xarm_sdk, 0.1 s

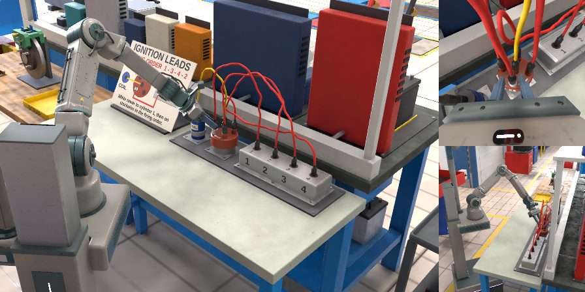R 557 -361 127, 23 -68 -69, -95 -33 1, 30. Base. Camera -1117 -478 983, 87 5 -49, 6 -100 1
arm.set_servo_cartesian([556.7, -360.7, 126.7, 179.1, -46.2, -70.2])
arm.set_gripper_position(234)
base.move(0.0, 0.0, 0.0)

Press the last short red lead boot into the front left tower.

arm.set_servo_cartesian([547.3, -339.1, 142.8, 179.0, -44.6, -70.2])
